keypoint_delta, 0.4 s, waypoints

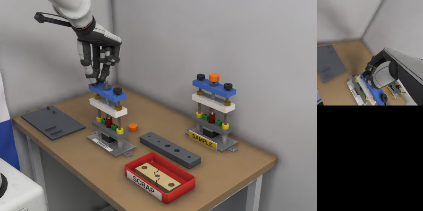R -199 434 1139, -1 100 0, 35 0 94, 14, tips 20 49 175, 34 84 178, 8 84 177, -14 60 80, -31 60 72. Base. Camera 651, 0 42 91, 100 1 0

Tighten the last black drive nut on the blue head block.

R498501502502499512501499483t506521493i497489496m500493497r500501499l501500500 B500500500
